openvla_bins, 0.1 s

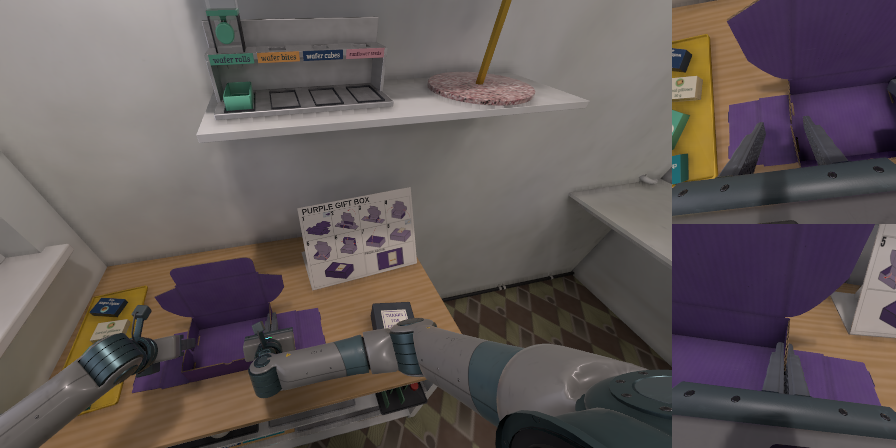R -204 301 850, -19 -15 97, 98 -14 17, 2. L -431 332 720, -11 34 93, 97 -15 17, 64. Base. Camera 819, 0 -74 -67

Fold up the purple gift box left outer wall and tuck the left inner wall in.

128 128 128 127 126 130 0 120 138 117 141 126 131 128 128 128 128
